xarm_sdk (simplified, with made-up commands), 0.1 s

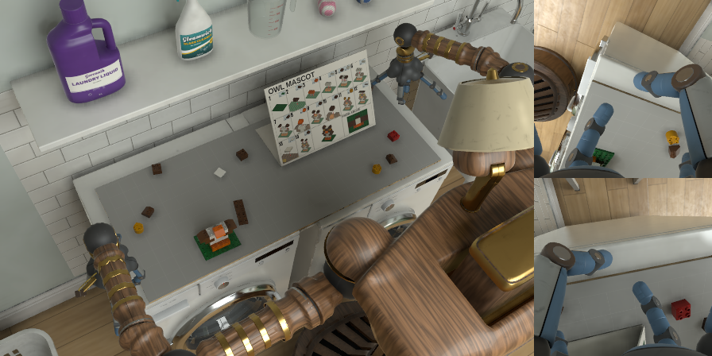R 705 -532 71, -19 -15 -97, -62 79 0, 44, tips 0 -32 179, 146 0 157, 0 32 178, -146 0 157. L 476 713 122, 0 0 -100, 36 93 0, 44, tips 0 32 178, 146 0 158, 0 -32 179, -146 0 157. Base. Camera -266 742 1674, 46 -32 -83, -50 -86 5
right.set_servo_cartesian([705.3, -531.8, 71.3, 180.0, -14.0, -141.8])
right.set_gripper_position(192)
right.move_thumb(0.0, -31.6, 179.0)
right.move_index(145.9, 0.0, 157.1)
right.move_middle(0.1, 32.1, 178.4)
right.move_ring(-146.2, 0.0, 157.5)
left.set_servo_cartesian([476.4, 712.8, 121.6, -179.9, 0.1, 158.6])
left.set_gripper_position(190)
left.move_thumb(0.0, 31.5, 178.5)
left.move_index(145.8, 0.3, 157.5)
left.move_middle(0.3, -31.8, 178.8)
left.move_ring(-146.0, 0.1, 157.3)
base.move(0.0, 0.0, 0.0)

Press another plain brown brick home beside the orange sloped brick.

right.set_servo_cartesian([729.2, -521.0, 86.0, 179.9, -12.5, -141.5])
right.set_gripper_position(191)
right.move_thumb(0.0, -30.9, 178.6)
right.move_middle(0.0, 31.8, 178.8)
right.move_ring(-146.2, 0.0, 157.6)
left.set_servo_cartesian([476.3, 713.0, 121.5, -179.9, 0.1, 158.6])
left.move_index(145.0, 0.3, 157.7)
left.move_middle(0.3, -31.7, 178.8)
left.move_ring(-145.3, 0.1, 158.0)
base.move(0.1, 0.0, 0.0)
